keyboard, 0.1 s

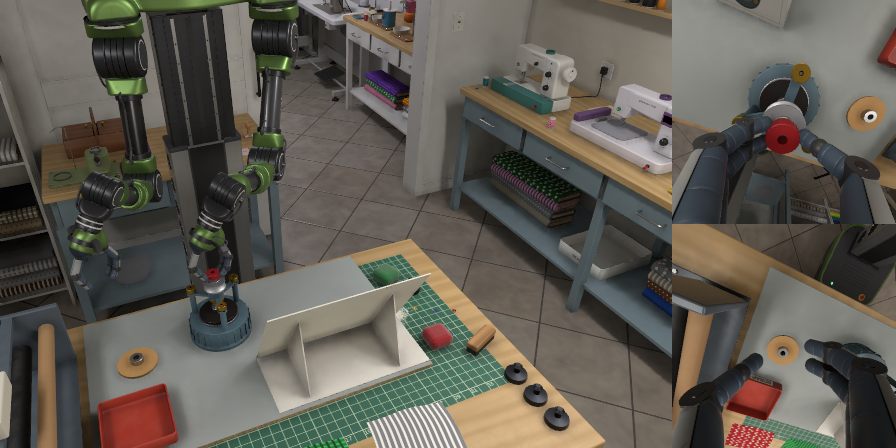R -596 886 1096, 0 100 1, 60 -1 80, 45, tips 0 -32 145, 12 30 146, -12 30 146. L -326 915 1154, 0 100 1, -78 1 -63, 27, tips 0 23 145, 12 -21 146, -12 -22 146. Base. Camera 1971, 0 55 83, 100 0 0

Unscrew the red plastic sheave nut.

L> q6 x15 thumb 0 5 3 index 0 -5 2 middle 0 -5 2
